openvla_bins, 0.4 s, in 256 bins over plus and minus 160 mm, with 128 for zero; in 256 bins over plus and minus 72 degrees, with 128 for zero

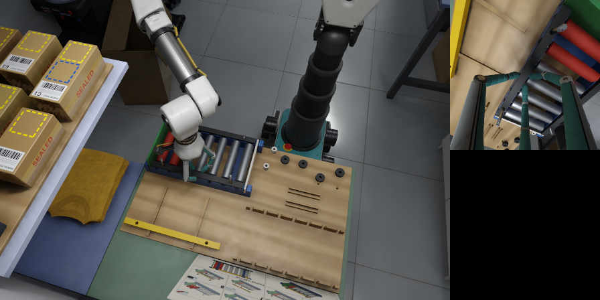R -88 67 1014, 6 50 86, 27 -84 47, 26, tips 0 -22 200, 15 9 198, -16 9 199. Base. Camera 1765, -2 -49 -87

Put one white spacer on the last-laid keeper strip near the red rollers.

146 119 120 129 132 136 47 128 127 128 130 129 129 126 129 128 128 128 128
